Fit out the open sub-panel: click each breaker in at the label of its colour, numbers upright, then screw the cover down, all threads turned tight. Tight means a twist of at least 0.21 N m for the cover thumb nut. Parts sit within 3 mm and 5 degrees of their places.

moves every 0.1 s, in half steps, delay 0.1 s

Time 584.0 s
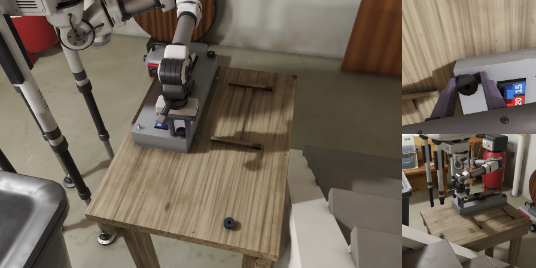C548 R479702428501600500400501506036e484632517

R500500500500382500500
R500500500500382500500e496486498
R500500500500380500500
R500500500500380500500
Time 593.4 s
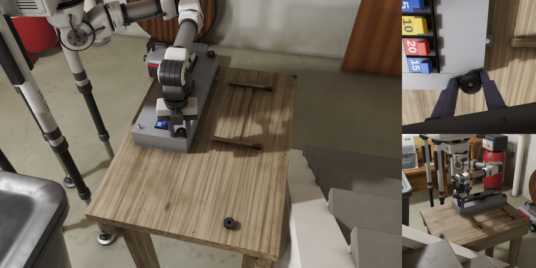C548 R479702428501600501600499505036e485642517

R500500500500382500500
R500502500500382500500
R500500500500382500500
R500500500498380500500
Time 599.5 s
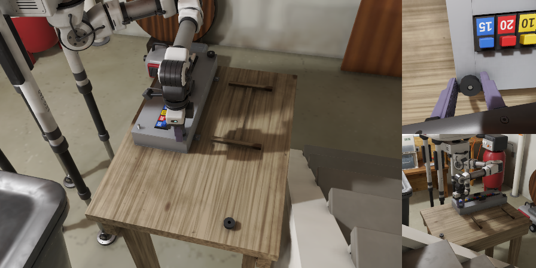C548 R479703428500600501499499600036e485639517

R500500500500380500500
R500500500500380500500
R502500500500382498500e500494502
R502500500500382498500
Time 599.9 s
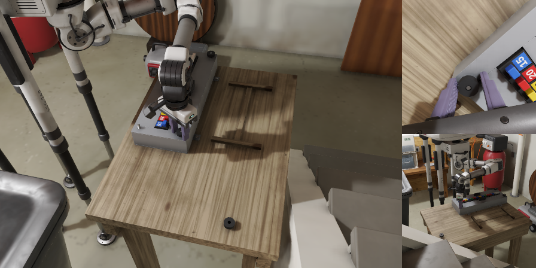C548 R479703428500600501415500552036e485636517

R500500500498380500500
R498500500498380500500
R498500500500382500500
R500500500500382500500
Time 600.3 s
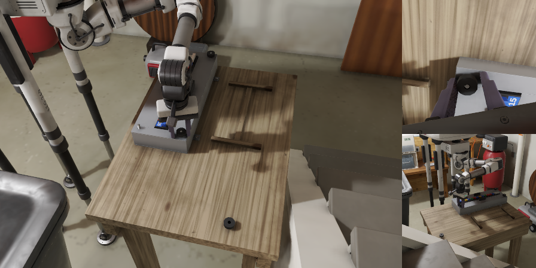C548 R478703428500600500403501476036e485634517

R502500500500380500500
R500500500500380500500
R500500500500382500500
R500500500500382500500
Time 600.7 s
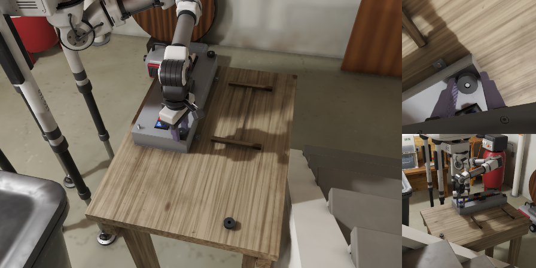C548 R479703428500600501458501409036e484629516

R500500500500380500500
R500500500500380500500
R500500500500380498488e494478495
R500500500500382498500
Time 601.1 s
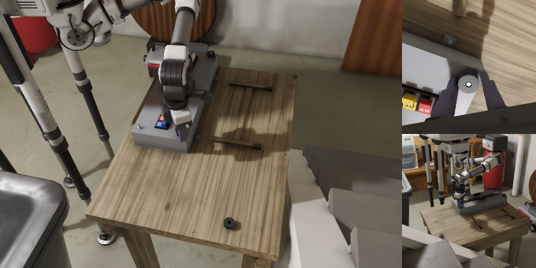C548 R479703428500600501544501410036e483624515

R500500500500398500500
R500500500500480500500
R500500502500570500500
R498500502500612500500
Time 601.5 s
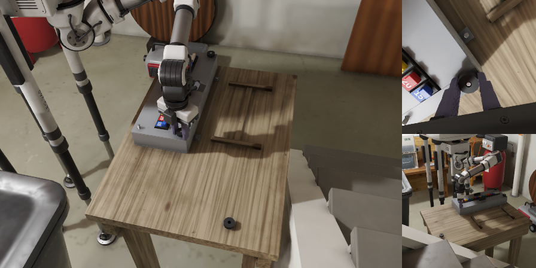C548 R479703428501600501575500434028e482621514

R500500502502620500500
R500500502502622500496
R500500500500622500500e506528505
R500500500500620500500
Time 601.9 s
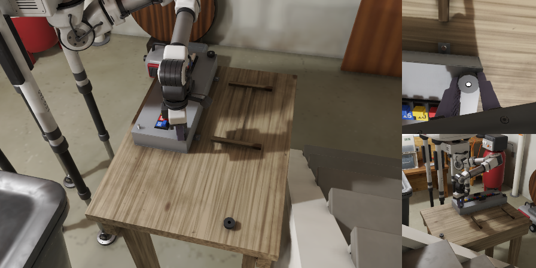C548 R479703428501600501484501401028e483627516

R500500498500620500500
R500500498500620500500
R498500496500620500500
R498500496500620502500
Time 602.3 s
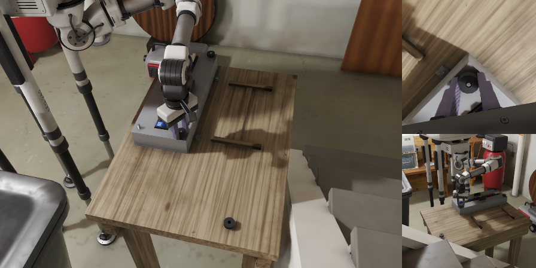C548 R479703429501600500419501441027e484630517

R496502496500620502500
R496502496500620500500
R496502496500622500500
R494502495500622502500e504524500
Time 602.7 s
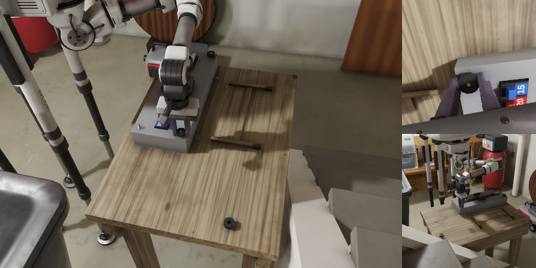C548 R479703429501600501403501526027e484634517

R494502495500620502500
R492502497502620502500
R492502497502620502500
R492502497502620502500
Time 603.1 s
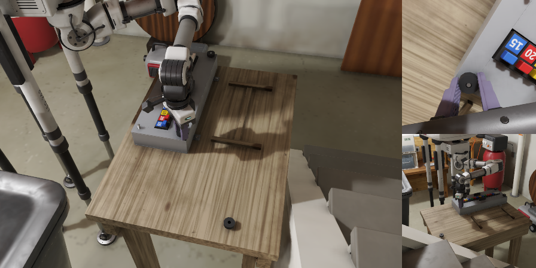C548 R480703428501600501471500596027e485638517

R492502497500622502500
R492502499502622502500
R492502499502612502500
R494502499502572502500
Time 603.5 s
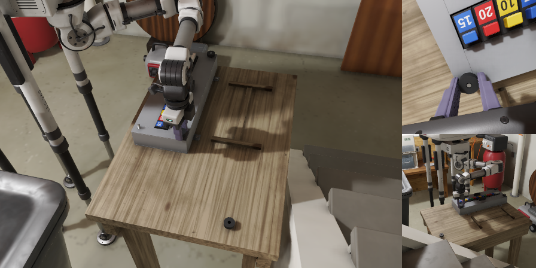C548 R479703428501600501554499584029e485640518

R496502498
hold
R496502498500502502494
hold
R500500500500500500500
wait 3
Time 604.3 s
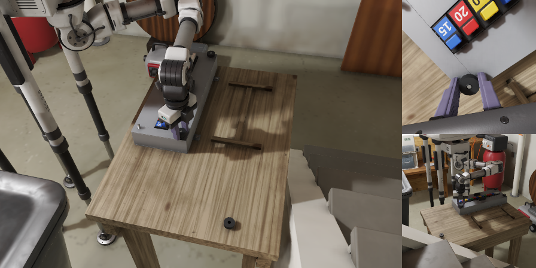C548 R479703428501600501564499577029e485640517

R500500498500500500510
R498502498
R498504498
R498504496500502500500
R496504496
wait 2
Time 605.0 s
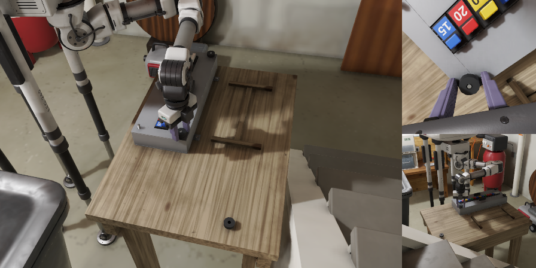C548 R479703428501600501564499576038e485640517

R498492498
R498478498
R506462487498488500500
R516452468500476500503
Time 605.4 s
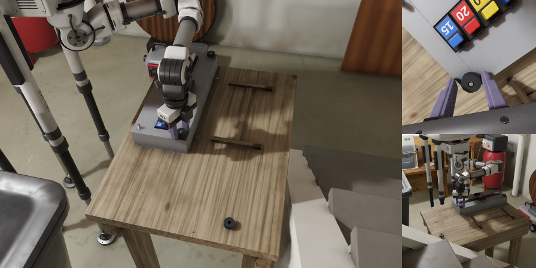C548 R479700428501600501565499576039e485639517

R531464437500456500503
R544486410500436500500
R554500394500424500500
R557502388498418500500
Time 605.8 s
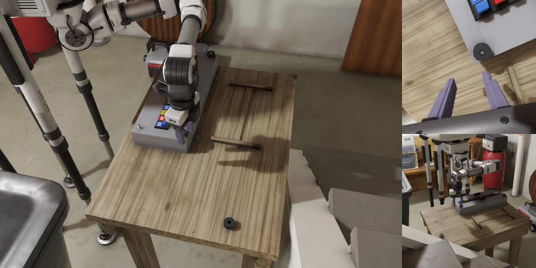C548 R485693415500600501537499593042e487634505

R557500386498416498500
R557500386500418498503
R557500386498418498500
R557500386498418498500
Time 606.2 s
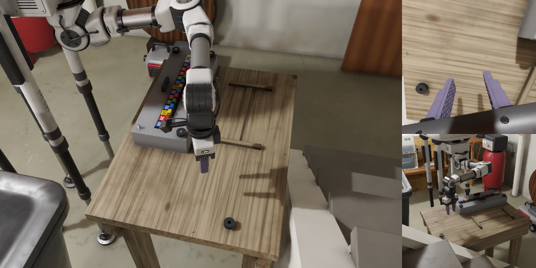C548 R497693391500600502477498597045e488634479

R553504393498422498500
R548508401498428498500
R539526424498444498500
R525558455498468498500
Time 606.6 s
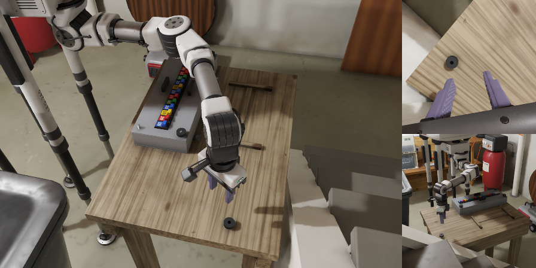C548 R509695365499600501423499564045e477638447

R514568481498486498500
R507554495
R502530500
R500512500
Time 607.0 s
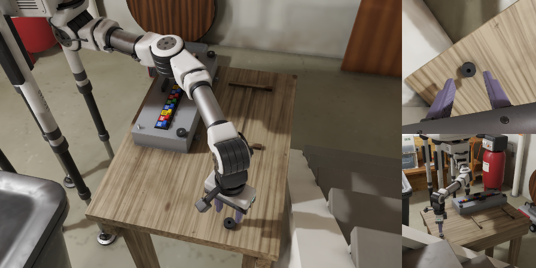C548 R512706361500600501417500556045e476644444

hold
hold
R500514500
R500530500
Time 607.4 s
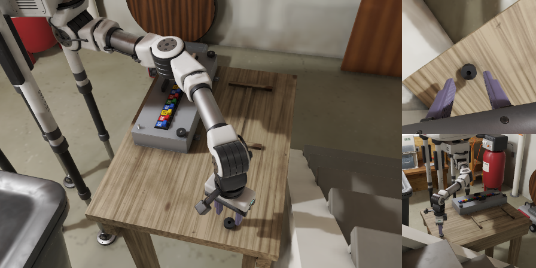C548 R512707361500600500417500556045e476645444

R500548500
R502554500500500500479
R500542500
R500522500
